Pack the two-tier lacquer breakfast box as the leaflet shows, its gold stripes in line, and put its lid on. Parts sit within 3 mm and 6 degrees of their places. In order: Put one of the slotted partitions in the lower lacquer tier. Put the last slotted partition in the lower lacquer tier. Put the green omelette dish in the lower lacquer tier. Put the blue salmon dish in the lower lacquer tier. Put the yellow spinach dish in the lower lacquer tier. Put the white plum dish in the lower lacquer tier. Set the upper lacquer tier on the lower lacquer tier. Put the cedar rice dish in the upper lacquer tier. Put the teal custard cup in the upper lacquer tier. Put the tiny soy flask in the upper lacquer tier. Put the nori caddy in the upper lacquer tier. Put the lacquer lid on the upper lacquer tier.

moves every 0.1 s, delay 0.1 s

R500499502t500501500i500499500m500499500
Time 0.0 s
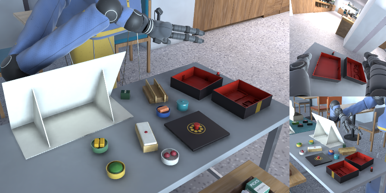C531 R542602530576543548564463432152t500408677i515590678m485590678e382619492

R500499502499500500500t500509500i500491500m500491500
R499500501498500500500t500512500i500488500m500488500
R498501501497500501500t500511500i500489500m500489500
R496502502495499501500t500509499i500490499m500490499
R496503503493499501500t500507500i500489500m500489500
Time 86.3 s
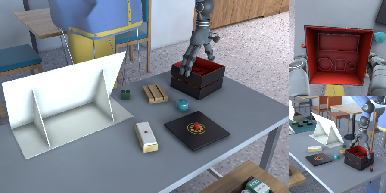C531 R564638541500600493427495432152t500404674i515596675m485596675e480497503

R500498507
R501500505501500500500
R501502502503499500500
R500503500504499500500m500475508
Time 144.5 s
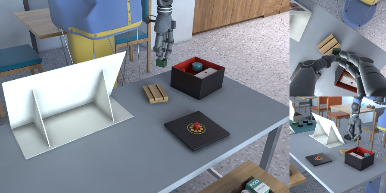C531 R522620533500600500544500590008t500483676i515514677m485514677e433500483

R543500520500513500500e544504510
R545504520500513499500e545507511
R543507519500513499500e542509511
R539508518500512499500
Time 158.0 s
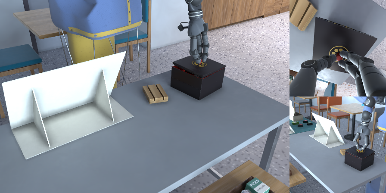C531 R564628541517597485554504584006t500485676i515515677m485512677e470501495

R500505501500500496500
R499504501500500496500
hold
hold
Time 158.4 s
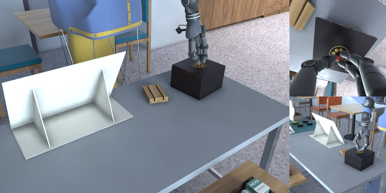C531 R564630541522596485554501584006t500485676i515515677m485512677e467504493

R501499502
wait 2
R500499501
Rt500517492i500485494m500488495
R500500501t500506497i500495498m500496498
Rt500499500i500501500m500501500
Rt500498500i500502500m500502500
Rt500497500i500503500m500503500
Rt500496500i500504500m500504500
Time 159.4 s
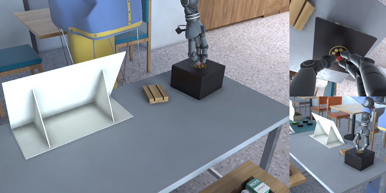C531 R564630541522596485554501584010t500483676i515517677m485514677e467504492

Rt500495500i500506500m500507500
Ri500507501m500508500
R500499501t500498501i500507502m500506501
Rt500499501i500506502m500502501
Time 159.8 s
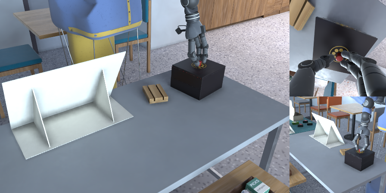C531 R564630540522596485554501584019t500478676i515520676m485520677e467504492

Ri500505502
Ri500505502
Rm500499500
R500499502i500505502
R500493502
R499484502i500504502
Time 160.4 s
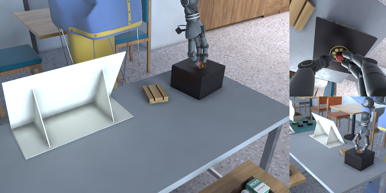C531 R563630540522596485554501584023t500477677i515523678m485522678e466504492

R498472502i500498500
R494463503500500500500i500495499e485479502
R486459508501500500500e478476501
R479458511502500500500e473478500
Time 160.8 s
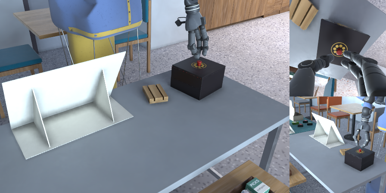C531 R563621541522596485554501584024t500477677i515526679m485522678e462497493

R477460512503500501500e471480499
R479464511
R484474509502500501500
R491484506
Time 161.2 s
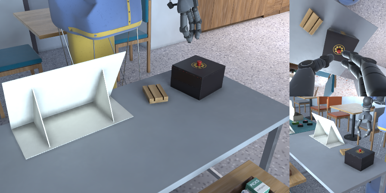C531 R552602545523597488554498584022t500477677i515522678m485522678e450487494

R496493503
R499497502
hold
hold
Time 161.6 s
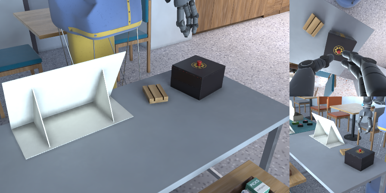C531 R550598547522597489554497584022t500477677i515522678m485522678e447485494

hold
hold
hold
hold
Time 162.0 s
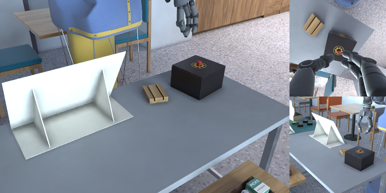C531 R550598547522597489554497584022t500477677i515522678m485522678e447485494

hold
hold
hold
hold
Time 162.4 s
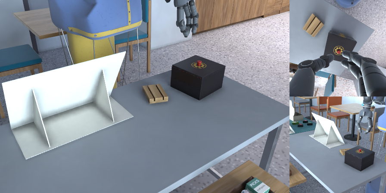C531 R550598547522597489554497584022t500477677i515522678m485522678e447485494

done
